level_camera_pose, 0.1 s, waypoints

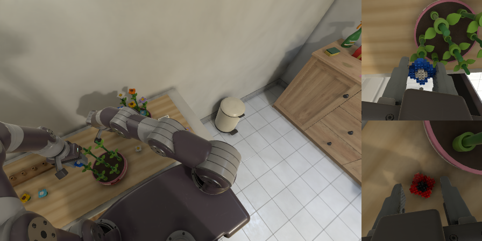R -371 829 443, 5 96 26, 99 -1 -15, 53. L -420 663 203, 0 100 0, 96 0 27, 37. Base. Camera 877, 0 85 52, 100 0 0
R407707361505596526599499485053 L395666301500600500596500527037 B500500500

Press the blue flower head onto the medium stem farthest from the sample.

R407710362504597525599499486053 L395667301500600500596500528000
